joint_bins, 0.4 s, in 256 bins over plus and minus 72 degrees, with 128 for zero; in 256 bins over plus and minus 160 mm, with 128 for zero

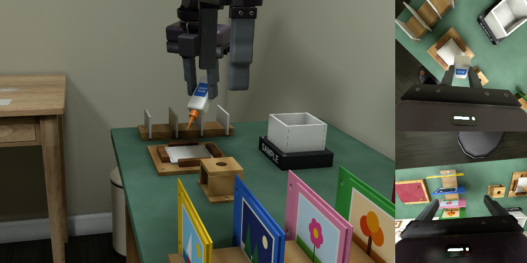R joints -36 130 42 120 -71 26 151, 418 -255 256, 0 0 -100, 0 100 0, 110. L joints 118 9 -126 100 -62 14 42, 482 58 157, 13 13 -98, 70 -71 0, 33. Torso joints 751. Base. Camera 253 -773 355, 24 92 -31, 97 -25 3

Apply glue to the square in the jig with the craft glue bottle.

128 128 128 128 128 128 128 255 134 105 127 136 124 103 125 64 128 128 128 128
